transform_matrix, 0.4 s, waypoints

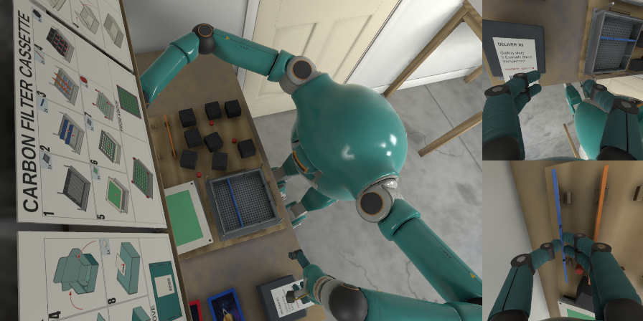R 671 -328 57, 31 -5 -95, -94 13 -31, 0, tips 0 -9 145, 12 7 147, -12 8 147. L 367 297 185, -1 -33 -94, -14 -93 33, 67, tips 0 43 145, 12 -42 147, -12 -42 147. Base. Camera 608 233 1004, -27 -33 -91, -90 42 11
right matrix: -0.141 -0.940 0.310 0.671 -0.990 0.132 -0.052 -0.328 0.008 -0.315 -0.949 0.057; gripper: 0.000; thumb: 0.000 -0.009 0.145; index: 0.012 0.007 0.147; middle: -0.012 0.008 0.147
left matrix: 0.991 -0.135 -0.008 0.367 -0.130 -0.935 -0.331 0.297 0.037 0.329 -0.944 0.185; gripper: 0.067; thumb: 0.000 0.043 0.145; index: 0.012 -0.042 0.147; middle: -0.012 -0.042 0.147
base: 0.000 0.000 0.000

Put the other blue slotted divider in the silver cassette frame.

right matrix: -0.135 -0.816 0.561 0.658 -0.991 0.110 -0.077 -0.323 0.001 -0.567 -0.824 0.099; thumb: 0.000 0.000 0.141; index: 0.012 -0.001 0.143; middle: -0.012 0.000 0.144
left matrix: 0.991 -0.136 -0.008 0.368 -0.130 -0.935 -0.330 0.297 0.038 0.328 -0.944 0.186; thumb: 0.000 0.042 0.146
